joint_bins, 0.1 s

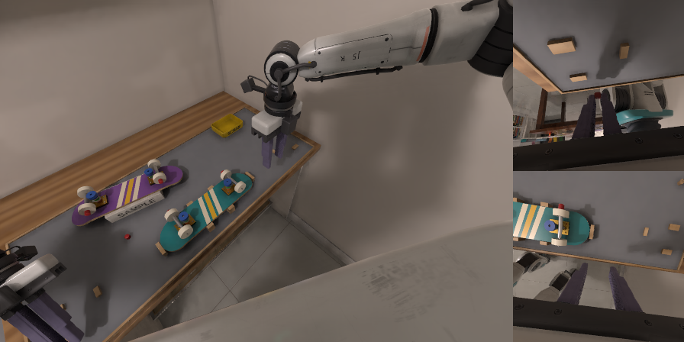R joints 108 34 -116 97 -77 73 -153, 480 -169 946, 0 0 -100, 51 -86 0, 44. L joints 84 75 -119 100 121 -89 45, 206 344 857, -66 -37 -66, 50 -87 0, 12. Torso joints 388. Base. Camera 142 -21 1350, 59 -17 -79, -28 -96 0

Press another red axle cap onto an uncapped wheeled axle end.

128 128 128 128 128 128 128 87 134 127 133 153 109 141 158 0 128 128 128 128
